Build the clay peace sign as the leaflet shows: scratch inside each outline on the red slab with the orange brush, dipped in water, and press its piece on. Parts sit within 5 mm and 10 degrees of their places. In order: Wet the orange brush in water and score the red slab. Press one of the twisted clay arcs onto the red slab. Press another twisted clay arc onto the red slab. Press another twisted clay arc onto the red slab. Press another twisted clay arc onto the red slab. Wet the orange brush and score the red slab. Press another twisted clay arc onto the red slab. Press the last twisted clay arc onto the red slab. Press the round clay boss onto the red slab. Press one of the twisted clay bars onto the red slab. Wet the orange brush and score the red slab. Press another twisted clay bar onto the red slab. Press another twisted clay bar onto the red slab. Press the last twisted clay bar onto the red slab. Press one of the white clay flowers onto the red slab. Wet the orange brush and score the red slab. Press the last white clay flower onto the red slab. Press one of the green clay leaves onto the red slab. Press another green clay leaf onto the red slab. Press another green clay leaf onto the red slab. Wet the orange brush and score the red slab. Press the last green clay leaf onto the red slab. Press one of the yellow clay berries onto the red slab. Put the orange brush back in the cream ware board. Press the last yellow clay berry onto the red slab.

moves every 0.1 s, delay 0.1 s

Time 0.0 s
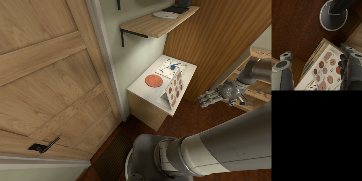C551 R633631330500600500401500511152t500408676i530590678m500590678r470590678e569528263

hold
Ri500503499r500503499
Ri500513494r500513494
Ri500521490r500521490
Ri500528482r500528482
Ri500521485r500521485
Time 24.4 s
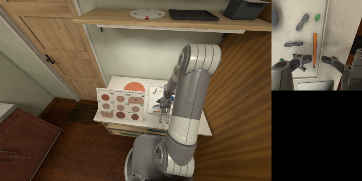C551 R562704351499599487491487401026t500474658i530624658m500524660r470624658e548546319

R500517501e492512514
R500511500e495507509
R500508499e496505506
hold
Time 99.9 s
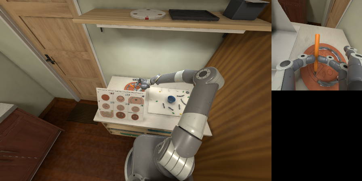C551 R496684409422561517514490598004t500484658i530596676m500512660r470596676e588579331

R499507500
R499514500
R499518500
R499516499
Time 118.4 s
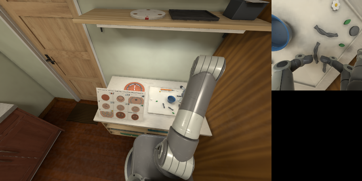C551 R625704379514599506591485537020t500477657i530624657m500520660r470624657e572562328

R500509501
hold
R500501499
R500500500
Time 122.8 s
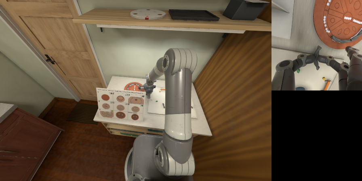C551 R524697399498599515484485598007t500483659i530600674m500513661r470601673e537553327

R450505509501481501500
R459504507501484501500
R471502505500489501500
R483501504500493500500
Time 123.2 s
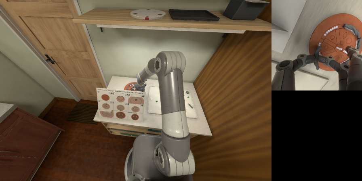C551 R505699403494599514461485591007t500483659i530600674m500513661r470601673e532557331

R492501501
hold
R501499500
hold
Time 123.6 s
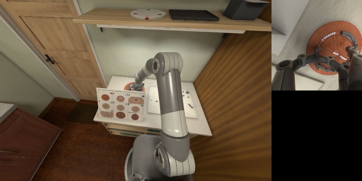C551 R503699403494599514458485589007t500483659i530600674m500513661r470601673e531558331

hold
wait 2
R501504500
R501508500
R500510500
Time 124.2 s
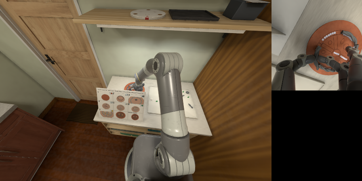C551 R503701403494599514458485590007t500483659i530600674m500513661r470601673e531559332

R500509500
R500507501
R499505503
R499504503
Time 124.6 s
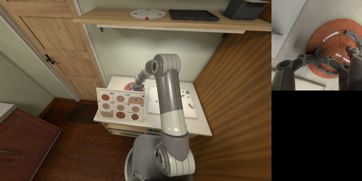C551 R503704404494599514458485590007t500483659i530600674m500513661r470601673e531561334

R499503501
R499504500
R500505500
hold
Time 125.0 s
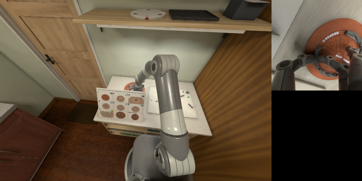C551 R503706404494599514458485590007t500483658i530600674m500513661r470601673e530563335

hold
R500501500t500502499m500496498
R500500500t500500501m500499500
Rt500498500m500502500
R500499500t500497500m500503500
R500495500t500496500m500505500
R502489500t500498500i500506497m500503500r500506497e507494496
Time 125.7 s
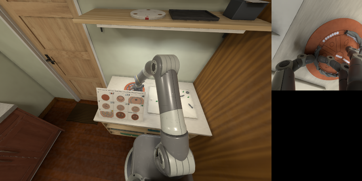C551 R503705404494599514458485590010t500481658i530600674m500515661r470600673e530562334

R509482500t500497500i500514491m500505500r500514492
R519479500500501500500i500516490r500518488
R533485498500503500500i500516489r500516489
R547493498500504500500t500499500i500513491r500511491
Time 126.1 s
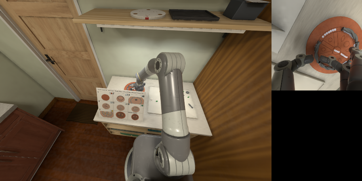C551 R509698404494599515459484590018t500478658i530613666m500520661r470615665e537557330

R555496498500504501500r500507494
R557496498499505501500i500505496m500500499
R557497497499505500500i500502498
R556497497500504500500
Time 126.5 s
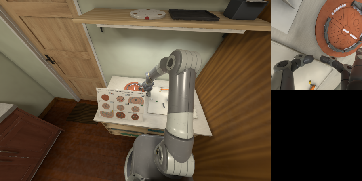C551 R533696403494599515466484593019t500478658i530624658m500520660r470624658e550554327

R556497498500504500500r500501499
R557497498500505499500i500503497
R557498498500505499500
R557498498500505500500
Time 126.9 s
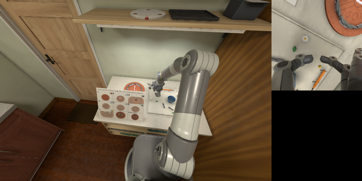C551 R558695402496599515472484595019t500478658i530621660m500520660r470624657e563554324

R558498497500505500500
R557499497500505500500
R556499498500504500500
R556500498500504500500
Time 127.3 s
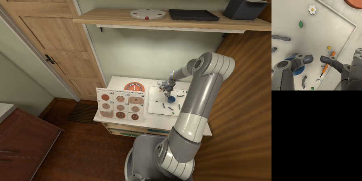C551 R583694401496599516479484596019t500478658i530622659m500520660r470625657e576556321

R558500498500505500500
R557500498500505499500
R556500497500505499500
R554500497500505500500
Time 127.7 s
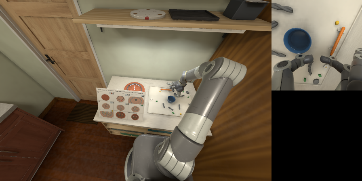C551 R608694399498599516486484598019t500478658i530622659m500520660r470625657e586561318

R547502498500504500500
R536504499500503500500
R521508499
R509510500
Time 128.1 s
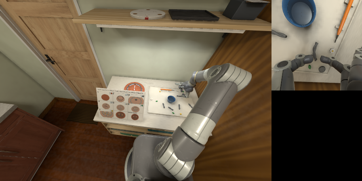C551 R627695398498599515491485598019t500478658i530622659m500520660r470625657e594567318

R503507500
hold
hold
hold
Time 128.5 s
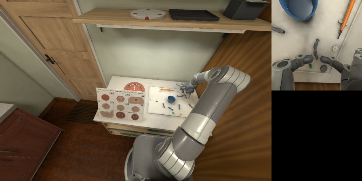C551 R628698398498599515491484598019t500478658i530622659m500520660r470625657e595568318

hold
hold
hold
R497505500
R494511501
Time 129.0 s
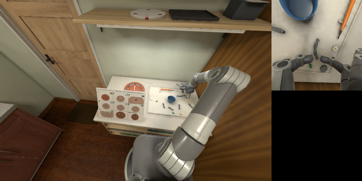C551 R628699398498599516491484598019t500478658i530622659m500520660r470625657e595569319

R494518501
R495520501
R497516500
R499509500
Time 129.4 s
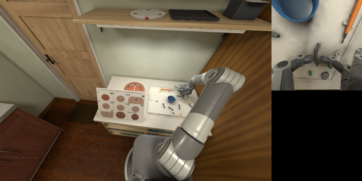C551 R626706399498599515491485598019t500478658i530622659m500520660r470625657e595572321

hold
hold
hold
R500500500t500505499i500503498m500495500
hold
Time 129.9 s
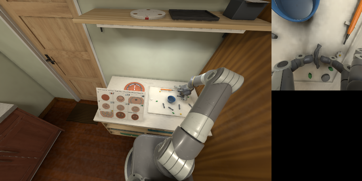C551 R626707399498599516491484598018t500478658i530623659m500519660r470625657e595573321

Rt500505500
Rt500504500m500495500
Rt500503500m500495500
Rt500503500
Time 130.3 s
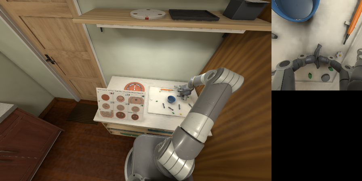C551 R626707399498599516491484598008t500483658i530624657m500514660r470625657e595573321

Rt500500499m500499499
Rt500501498i500496503m500496497r500497503
Rt500502498i500493506m500495497r500493506
Rt500503498i500493506r500493506
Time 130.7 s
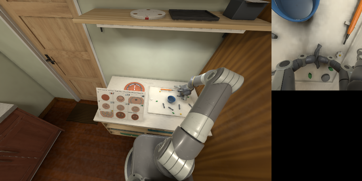C551 R626707399498599516491484598007t500483658i530621659m500513660r470622659e595573321

Ri500492506r500492506
Ri500492506r500492506
Ri500492506r500492506
Ri500492505r500492505
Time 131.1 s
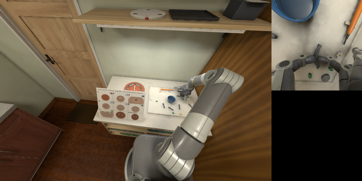C551 R626707399498599516491484598007t500483658i530612666m500513660r470613666e595573321

Ri500492505r500492505
Ri500492505r500492505
Ri500493504r500493504
R500496500
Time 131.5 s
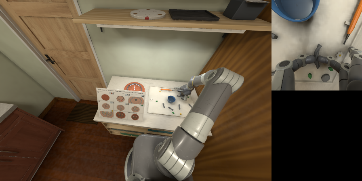C551 R626707399498599516491484598007t500483658i530603672m500513660r470604672e595573321

R500490500
R498480500r500498501
R493471500
R482472501500502500500
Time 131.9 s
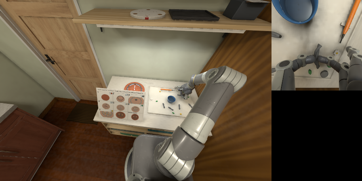C551 R624699399498599516491484598007t500483658i530601673m500513660r470601673e593567319

R467483501500505500500
R454493502499507500500
R446498503499507500500
R441499503500508500500
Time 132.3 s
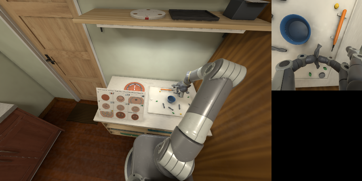C551 R606694400500599516500484599007t500483658i530601673m500513660r470600673e581559320

R441499502500508500500
R441499502499508500500
R441500503499508500500
R440501503500508500500
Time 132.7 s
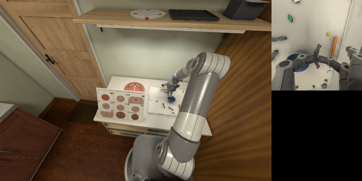C551 R580694401502599515513485598007t500483658i530601673m500513660r470600673e564554324

R441500502500508500500
R441500502500508500500
R441502502500508500500
R441502503500507500500
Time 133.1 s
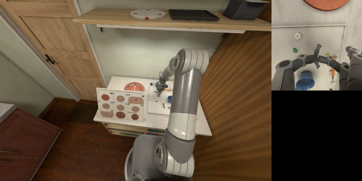C551 R554695402504599515526484595007t500483658i530601673m500513660r470600673e546552326

R440503503500507500500
R441503503500508500500
R441504503500508500500
R441504502500508500500
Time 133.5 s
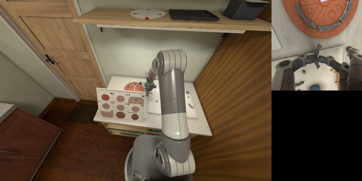C551 R528696404506599515537484592007t500483658i530601673m500513660r470600673e528555327

R441504502500508499500e462510500
R441503502500508499500e463512499
R441504503500508500500e463514498
R444504503500507501500
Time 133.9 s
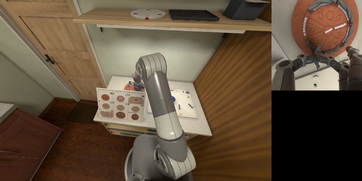C551 R501698405508599513549485586007t500483658i530601673m500513660r470600673e511560327

R449503502501506500500
R460502501501505500500
R473502501500504500500
R486501501
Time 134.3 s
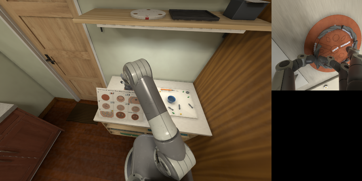C551 R484699406509599513556484581007t500483658i530601673m500513660r470600673e500565326

hold
R500499500501500501500
hold
hold
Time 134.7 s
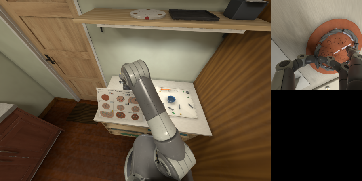C551 R482699406509599513556484581007t500483658i530601673m500513660r470600673e499566326

hold
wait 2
R500504500
R500508500
R500510500499501500500
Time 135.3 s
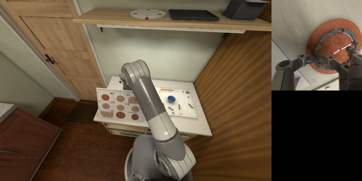C551 R482700406509599513556484581007t500483658i530601673m500513660r470600673e499567327

R500509500
R501507501500500500500
R502505502
R502503502
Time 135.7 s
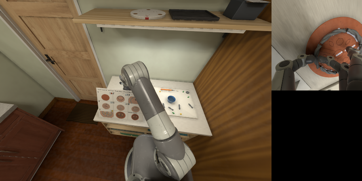C551 R483704406509599513557485581007t500483658i530601673m500513660r470600673e499569328

R501503501
R501504501
R500505500
R500504500
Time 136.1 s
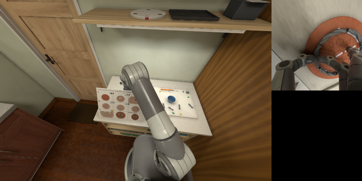C551 R483706407509599513557485581007t500483658i530601673m500513660r470600673e499570329

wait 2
R500501500t500501500m500497499
R500500500t500500501m500499500
Rt500498500m500501500
R500499500t500497500m500503500
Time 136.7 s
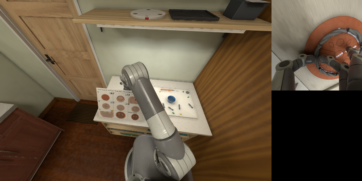C551 R483706407509599513557485581008t500483658i530601673m500514660r470600673e498570329

R500494500t500496500m500505500
R502489500t500499500i500504498m500502500r500504498
R509483500t500492500i500514492m500509500r500514492
R519480500t500487502i500518489m500513500r500518488
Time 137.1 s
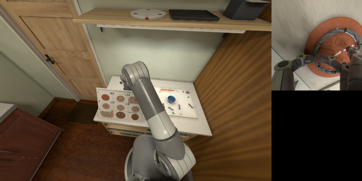C551 R485701407509599513556484581015t500479658i530605671m500518660r470605671e500567328

R534485501i500516489m500513500r500516489
R547493502t500491501i500510492r500512491
R554497503t500496500i500507494r500508494
R556498503499501500500t500498499
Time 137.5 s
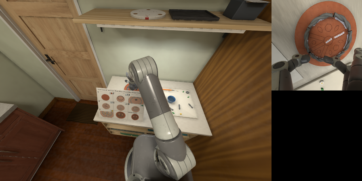C551 R503697407509599513557484581039t500468659i530621660m500530660r470623659e510561328

R556498502i500503497
R557498502t500500499r500501499
R558497502
R558497502i500501499
